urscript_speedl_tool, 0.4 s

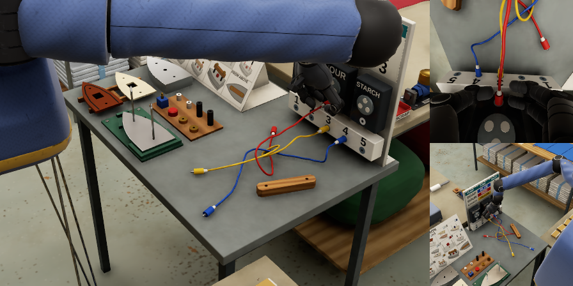R 293 879 1375, 31 93 22, -58 0 82, 26, tips 0 -25 159, 15 23 160, -15 24 160. Camera 1827, 0 59 81, 100 0 0

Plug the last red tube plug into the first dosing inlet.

speedl(in_tool([0.008, -0.003, -0.014, 0.00, 0.00, 0.00]), a=5)
rq_move(208)
set_thumb([0.000, 0.005, -0.001])
set_index([0.000, -0.003, 0.000])
set_middle([0.000, 0.000, 0.000])
